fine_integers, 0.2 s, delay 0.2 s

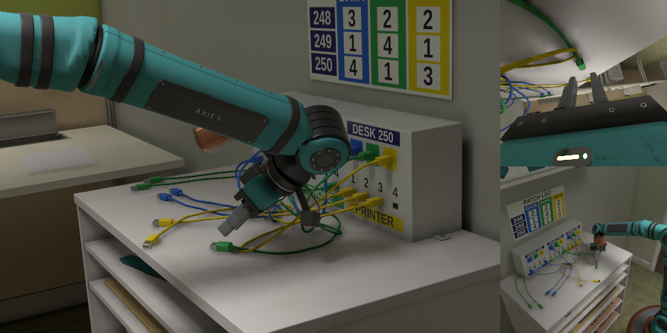R 608 -77 49, -23 70 -68, -95 -31 0, 25. Camera -194 -963 436, 67 70 -24, 71 -70 -6
60754,-7674,4932,-20295,14798,8906,2549

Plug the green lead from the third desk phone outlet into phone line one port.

60586,-7554,4355,-20117,13887,8790,2549
